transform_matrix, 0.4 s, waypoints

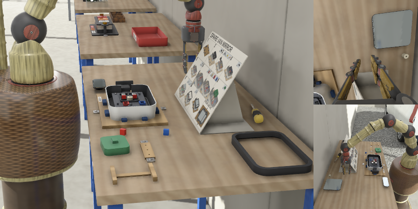R 687 -120 88, -1 0 -100, 89 -45 -1, 36. Base. Camera -539 -1807 658, 50 80 -33, 85 -53 1
matrix: 0.454 0.891 -0.009 0.687 0.891 -0.454 0.004 -0.120 0.000 -0.010 -1.000 0.088; gripper: 0.036
base: 0.000 0.000 0.000

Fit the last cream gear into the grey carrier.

matrix: 0.350 0.937 0.002 0.830 0.937 -0.350 -0.001 -0.197 0.000 0.003 -1.000 0.068
